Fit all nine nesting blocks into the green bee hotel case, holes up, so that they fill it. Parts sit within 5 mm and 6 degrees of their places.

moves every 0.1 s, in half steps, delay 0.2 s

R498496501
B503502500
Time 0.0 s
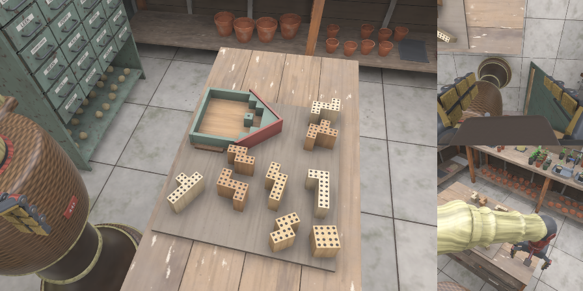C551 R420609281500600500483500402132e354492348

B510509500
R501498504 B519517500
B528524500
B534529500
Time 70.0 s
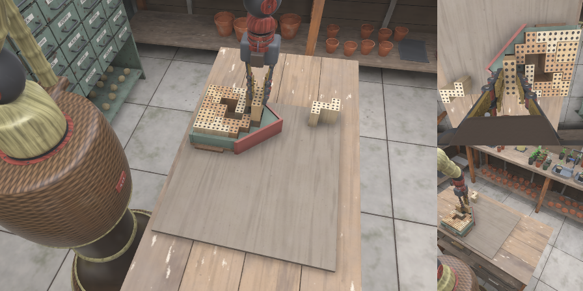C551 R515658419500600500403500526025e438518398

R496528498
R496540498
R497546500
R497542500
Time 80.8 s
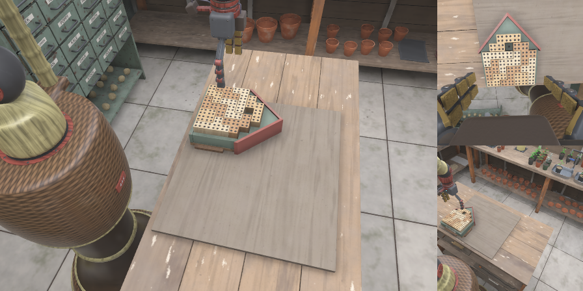C551 R495639424500600500474500403132e416504396

hold
hold
hold
hold
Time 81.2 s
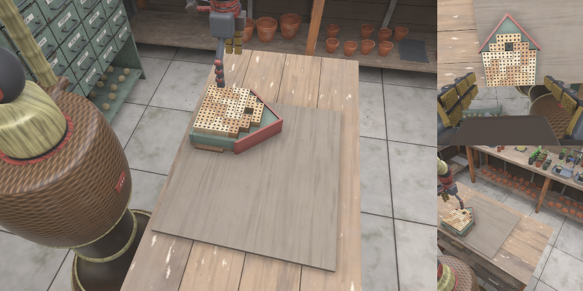C551 R495639424500600500474500403132e417504396

hold
hold
hold
hold
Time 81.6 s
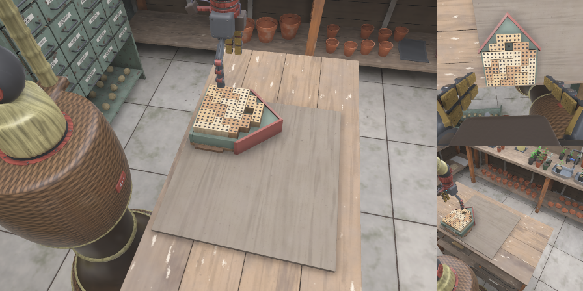C551 R495639424500600500474500403132e417504396

done
